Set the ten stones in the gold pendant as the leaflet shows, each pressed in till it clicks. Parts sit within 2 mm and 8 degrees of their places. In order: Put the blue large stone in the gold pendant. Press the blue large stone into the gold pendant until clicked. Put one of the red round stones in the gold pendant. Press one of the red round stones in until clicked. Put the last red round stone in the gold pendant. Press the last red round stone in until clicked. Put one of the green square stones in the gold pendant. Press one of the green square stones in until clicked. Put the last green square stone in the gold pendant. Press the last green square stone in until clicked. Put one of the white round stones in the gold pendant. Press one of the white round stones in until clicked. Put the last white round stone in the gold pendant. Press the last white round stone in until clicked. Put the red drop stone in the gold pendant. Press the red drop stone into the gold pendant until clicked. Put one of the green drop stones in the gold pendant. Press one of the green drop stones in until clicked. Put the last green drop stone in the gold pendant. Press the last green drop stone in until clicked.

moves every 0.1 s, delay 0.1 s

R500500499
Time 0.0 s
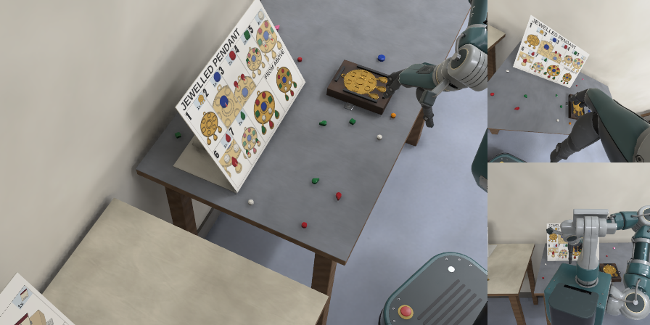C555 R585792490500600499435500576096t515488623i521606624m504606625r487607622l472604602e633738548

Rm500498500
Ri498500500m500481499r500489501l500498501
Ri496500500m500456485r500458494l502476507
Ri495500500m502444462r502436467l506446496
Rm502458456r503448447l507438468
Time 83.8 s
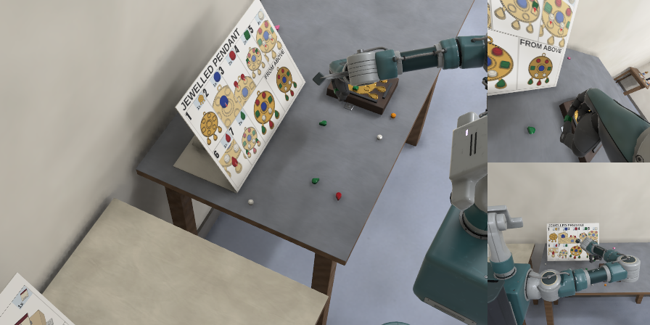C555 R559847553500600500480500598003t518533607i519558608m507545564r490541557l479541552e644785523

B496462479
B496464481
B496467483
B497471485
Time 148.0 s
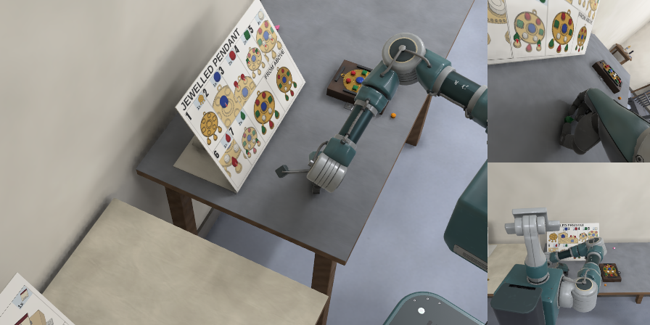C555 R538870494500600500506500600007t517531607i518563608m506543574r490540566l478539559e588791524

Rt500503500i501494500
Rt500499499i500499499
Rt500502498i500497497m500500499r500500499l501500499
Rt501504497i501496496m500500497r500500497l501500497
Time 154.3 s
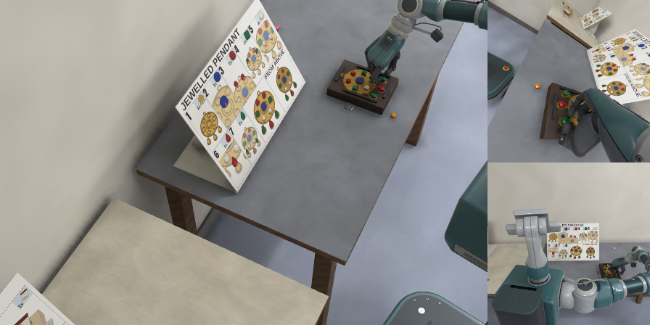C555 R589859574500600500423500437008t518530606i518561609m507545563r490542556l478542551e669791546

Ri500502499m500498507l500499503
R500499499t499502500m500499508r500499507l500499504
Rt499503500i500496500m500500508r500499507l500498507
Rt499505500i500495500l501498506
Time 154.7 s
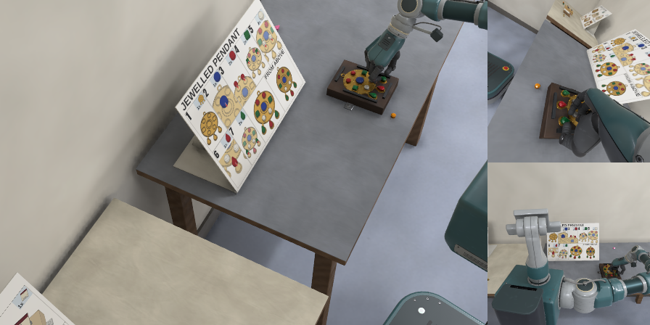C555 R589859574500600500423500437007t518531606i518563608m507544570r490541562l478541555e669791546

Ri500495500
Rt500503500i500495500
Ri500495500
Rt500501500i500495500
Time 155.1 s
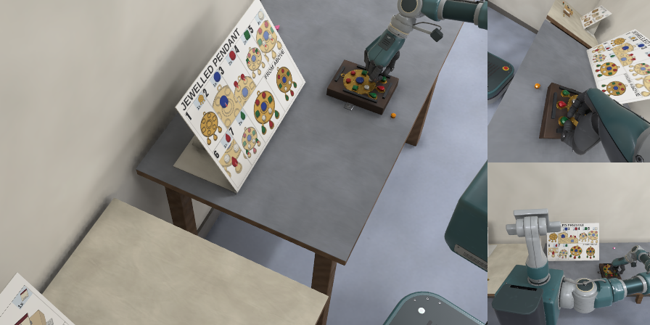C555 R589859574500600500423500437000t517536607i518556608m507544574r490540566l479539560e669791546

Rt500502500i500495500
Rt500503500
Rt500503500i500500499
R500502499t500504500
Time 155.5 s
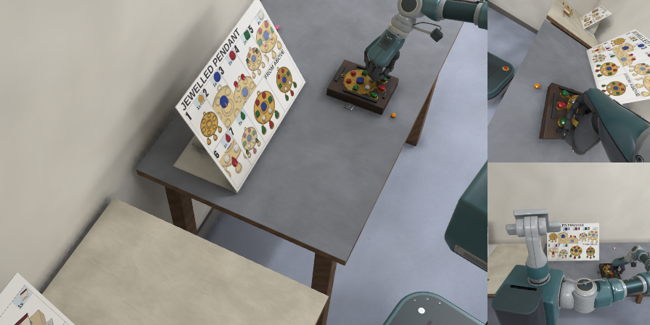C555 R589859574500600500423500437000t517538607i519552609m507544574r490540566l479539560e669791546

R500505498t500505500
R500507498t501503498i501495498m500500499r500500499l500500499
R501509498m500500498r500501498l500501498
R501511498m500500497e497501501
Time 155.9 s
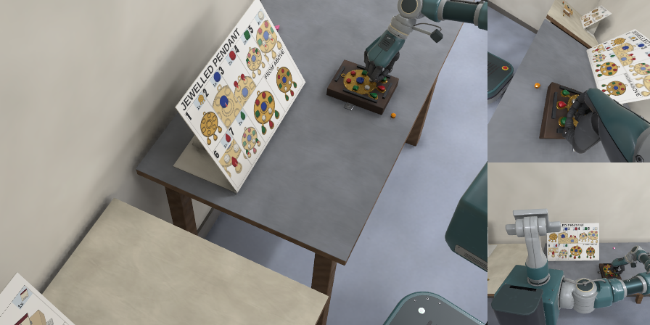C555 R589859574499600500423500437000t517541605i519553607m507544574r490540566l479539559e669791546

R502513499m500500497r500501498l500501498e495501502
R502513499r500500498
R502514499
hold
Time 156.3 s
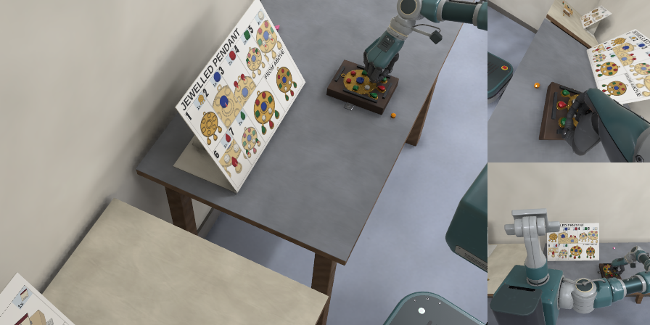C555 R589860574499600500423499437000t518539603i520551606m507544571r490541563l478540557e668790546

R503514499
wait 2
R503507499t500501502i500499501
R503499499t500495503i499507502m500499501r500500501l500499501
R502487499t499487503i497517502m499500502r500500502l500500502
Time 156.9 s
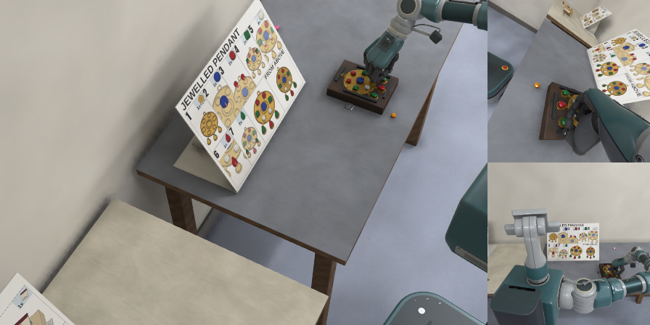C555 R589860574500600500423500436000t517540604i520552606m507544571r490541563l478540557e668790546

R502472500t499485502i497518501m499500503
R505457501t499487501i498514500r500500502l500500502
R510451505t500492501
R517455513t500496500e504487498
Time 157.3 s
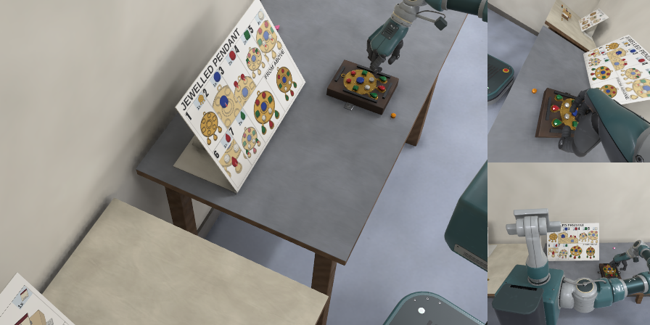C555 R590849575500600500423500436016t517526606i517569608m506544574r490541565l478540559e671788545

R524462519r500500501
R525473519l501500500
R523485516
R517492512
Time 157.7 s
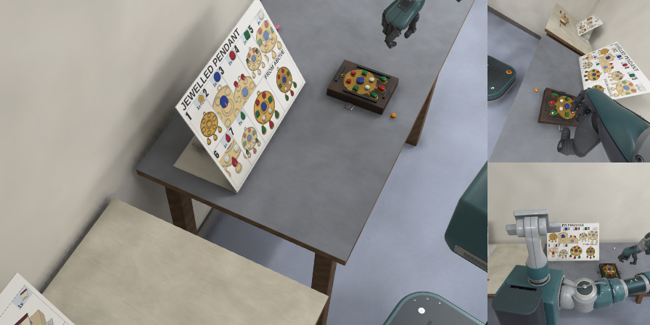C555 R600832583499600500423499437021t517522606i517572607m506544574r490541566l479539560e674784544

R511496508
R505499503
R502500500
hold
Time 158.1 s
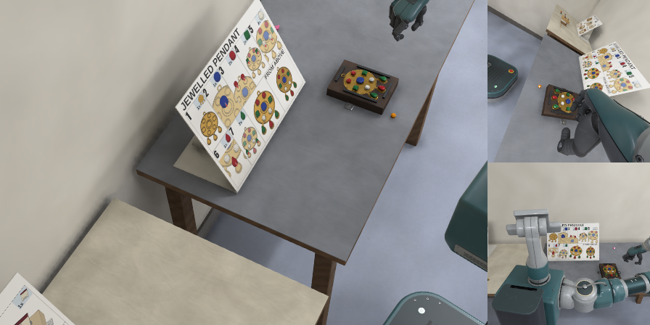C555 R604831587499600500423499436021t517522606i517572607m506544574r490541566l479539560e674784544

R500499498
hold
hold
hold
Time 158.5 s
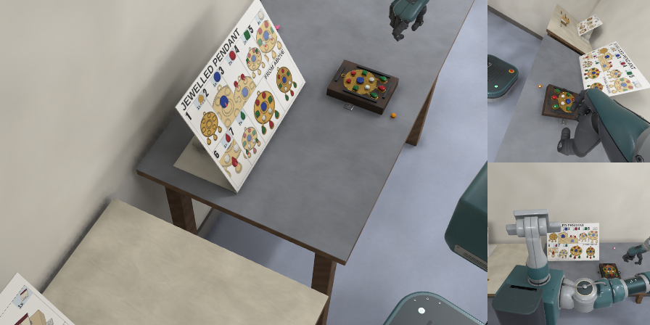C555 R604831587500600500423500436021t517522606i517572607m506544574r490541566l479539560e674784544

hold
hold
hold
hold
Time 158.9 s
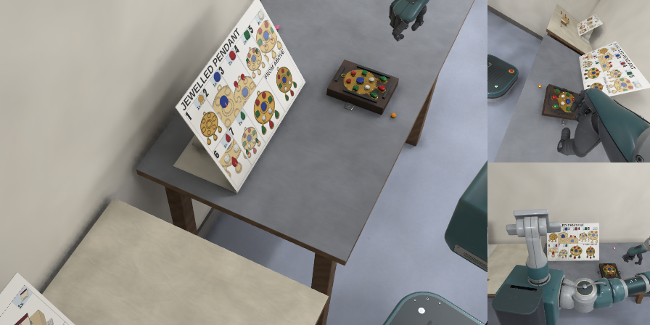C555 R604831587500600500423500436021t517522606i517572607m506544574r490541566l479539560e674784544

hold
hold
hold
hold
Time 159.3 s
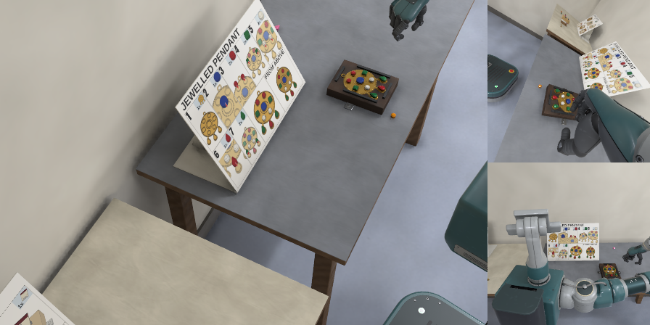C555 R604831587500600500423500436021t517522606i517572607m506544574r490541566l479539560e674784544

done
